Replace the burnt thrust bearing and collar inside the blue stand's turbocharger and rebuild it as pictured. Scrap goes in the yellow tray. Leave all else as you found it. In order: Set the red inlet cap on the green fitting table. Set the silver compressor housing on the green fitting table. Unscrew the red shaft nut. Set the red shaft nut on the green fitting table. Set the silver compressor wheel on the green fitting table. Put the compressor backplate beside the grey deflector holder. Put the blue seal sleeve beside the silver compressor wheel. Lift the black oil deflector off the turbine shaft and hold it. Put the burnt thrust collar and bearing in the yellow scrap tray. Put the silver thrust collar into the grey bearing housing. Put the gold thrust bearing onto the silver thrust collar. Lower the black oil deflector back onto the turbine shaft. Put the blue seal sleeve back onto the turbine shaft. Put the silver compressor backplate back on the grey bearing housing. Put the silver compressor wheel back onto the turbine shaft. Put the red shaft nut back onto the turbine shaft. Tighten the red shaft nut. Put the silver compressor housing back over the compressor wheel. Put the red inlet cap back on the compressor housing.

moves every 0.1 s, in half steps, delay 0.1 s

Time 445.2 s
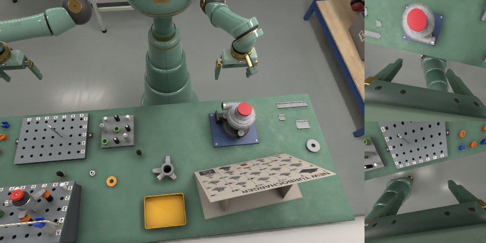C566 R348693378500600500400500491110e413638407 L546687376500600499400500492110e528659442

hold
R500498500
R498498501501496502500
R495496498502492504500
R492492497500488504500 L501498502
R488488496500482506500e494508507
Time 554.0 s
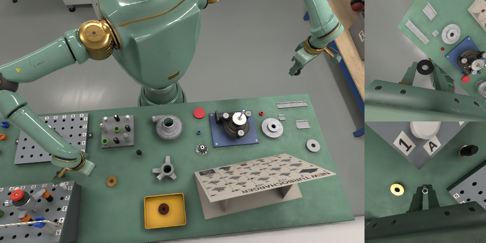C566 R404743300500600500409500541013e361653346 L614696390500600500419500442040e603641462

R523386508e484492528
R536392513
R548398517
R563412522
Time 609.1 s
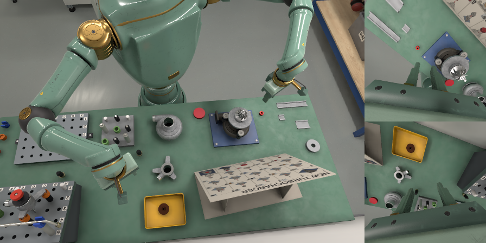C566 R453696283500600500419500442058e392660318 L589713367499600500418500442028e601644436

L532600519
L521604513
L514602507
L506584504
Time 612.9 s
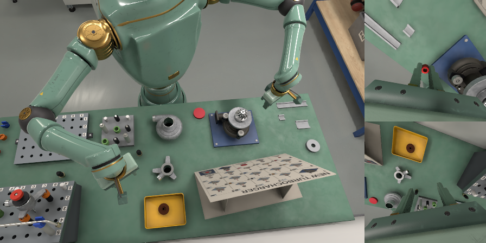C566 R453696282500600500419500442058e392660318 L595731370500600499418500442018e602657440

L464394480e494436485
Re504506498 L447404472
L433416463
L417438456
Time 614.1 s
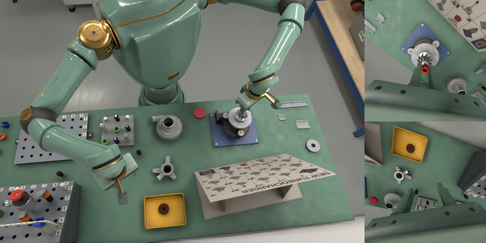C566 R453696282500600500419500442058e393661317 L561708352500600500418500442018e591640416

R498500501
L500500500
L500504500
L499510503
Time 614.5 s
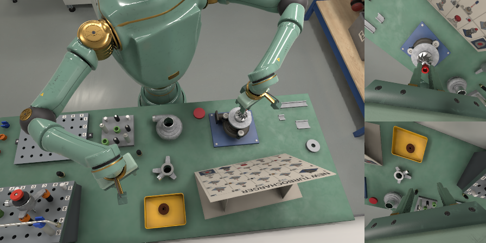C566 R453697282500600500419500442058e393661318 L561708352500600500418500442018e592640416

L499518503
L501522502
L500514500
L498504501
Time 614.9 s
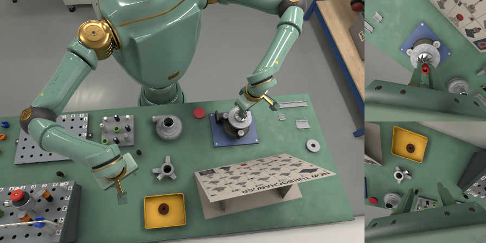C566 R453697282500600500419500442058e393661318 L561712352500600500418500442018e592642416

hold
hold
L500502500500546500500
L501502502500592500500
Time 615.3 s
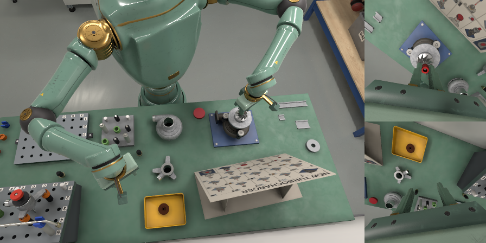C566 R453697282500600500419500442058e393661318 L561712352500600500417500445018e592642416

L501502502499612503500
L501502502499614503500
L498502501500614500500
L498502501500614500500
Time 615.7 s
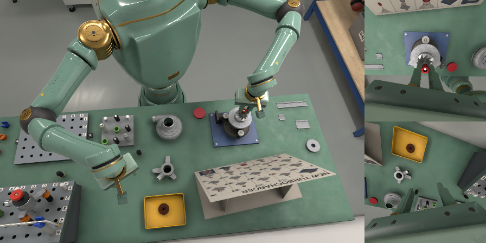C566 R453697283500600500419500442058e393661318 L561712352500600500402500522018e593649417

L500502500500614500500
L501502502500614500500
L501502502500614500500
L501502502500616500500
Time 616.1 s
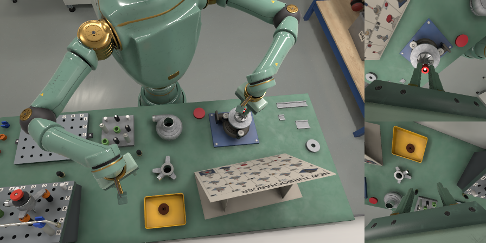C566 R453697282500600500419500442058e393661318 L561712352500600500451500587018e593655417

L500502500500614500500
L500504500500614500500
L500504500501614502500
L501504502499616503500
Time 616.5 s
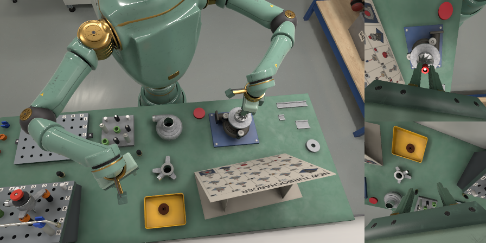C566 R453697283500600500419500442058e393661318 L561712352500600500541500591018e592662417

L501504502498614501500
L500504500500614500500
L500504500500614500500
L500504500500614500500e489540500
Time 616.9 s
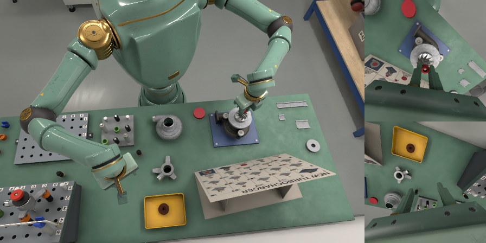C566 R453697283500600500419500442058e393661318 L561712352500600500591500540018e592667417

L500504500500614500500
L500504500501614502500
L500504500501614502500
L500504500498606501500
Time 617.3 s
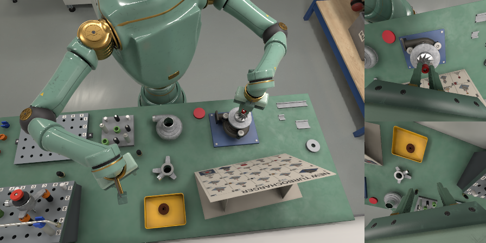C566 R453697283500600500419500442058e393661318 L561712352500600500591500460018e589674416

L500504500498568501500
L500504500500528500500
hold
hold
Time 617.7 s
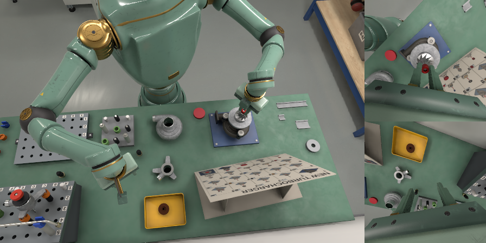C566 R453697283500600500419500442058e393661318 L561712352500600500568500427018e588678416

L500504500500500500510
L500504500500500500508
hold
hold
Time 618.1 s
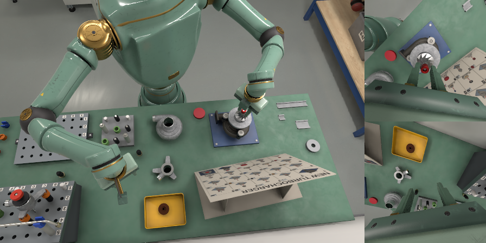C566 R453697282500600500419500442058e393661318 L561713352500600500568500427026e588678416

L499498503500492500500e498504501
L501498502500454500500e503492501
L500498500500412500500
L500498500500390500500
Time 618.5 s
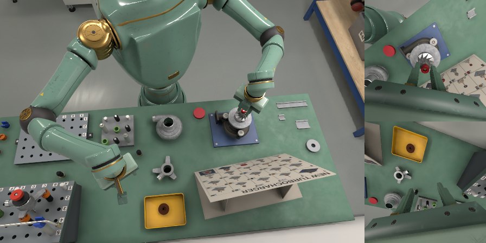C566 R453697282500600500419500442058e393661318 L561713352500600500583500444026e588678416

L499498503500388500500
L501498502500388500500
L500498500500386500500e509472501
L500498500502386499500
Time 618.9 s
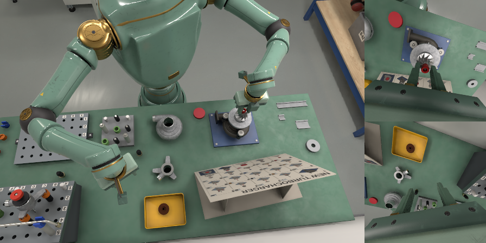C566 R453697282500600500419500442058e393661318 L561712352500600500597500524026e591670417

L499498503502386499500
L501498502499386498500
L499498503499388498500
L500498500500388500500
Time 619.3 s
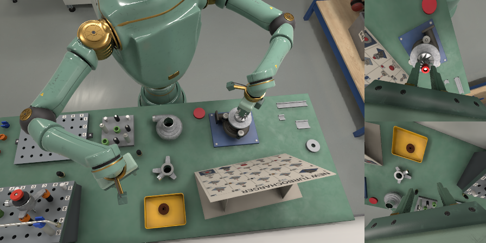C566 R453697282500600500419500442058e393661318 L561712352500600500547500588026e592664417

L500498500500388500500
L500498500500388500500e502476499
L498498501500388500500
L498500501500386500500
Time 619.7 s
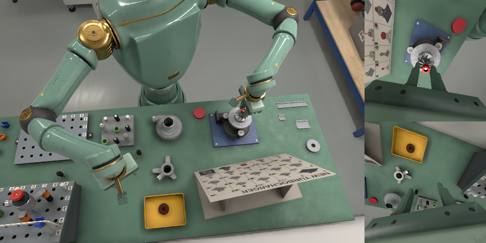C566 R453697282500600500419500442058e393661318 L561712352500600500466500594026e593657417

L498498501502386499500
L499498503502388499500
L501498502500388500500
L500498500500388500500
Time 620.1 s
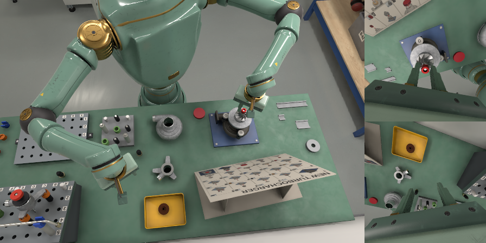C566 R453697282500600500419500442058e393661318 L561712352500600500408500538026e593651416

L500498500500386500500
L498498501500386500500
L499498503500386500500
L501498502500386500500
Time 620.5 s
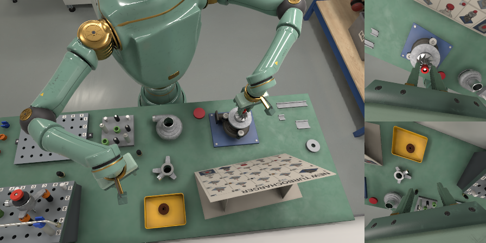C566 R453697282500600500419500442058e393661318 L561712352500600500410500457026e592644416

L500498500500388500500
L500498500500388500500
L498498501500394500500
L498498501500432500500
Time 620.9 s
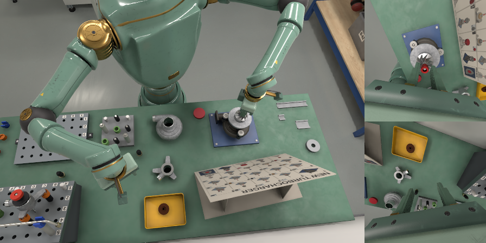C566 R453697282500600500419500442058e393661318 L561712352500600500471500404026e590637415

hold
L500500500500496500500
L501500502500500500482
hold
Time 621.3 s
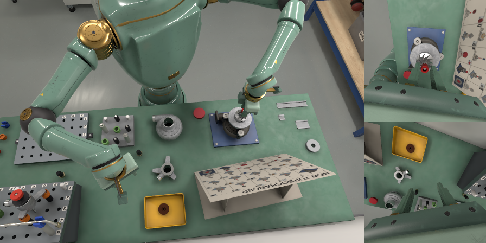C566 R453697282500600500419500442058e393661318 L561712352500600500491500400026e589634415

hold
L500498500
L500498500500508500500
L498498501500546500500
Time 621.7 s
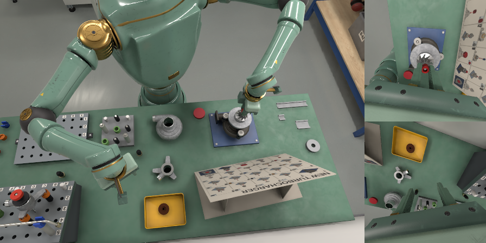C566 R453697282500600500419500442058e393661318 L561712352499600500491500400017e589635415

L498498501500588500500
L500498500500610500500
L501498502498612501500
L501498502498612501500
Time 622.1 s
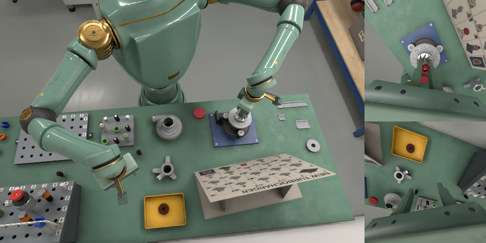C566 R453697282500600500419500442058e393661318 L561712352500600500433500426017e591639415

L500498500500614500500
L500498500500614500500
L498498501498612501500
L498498501498614501500
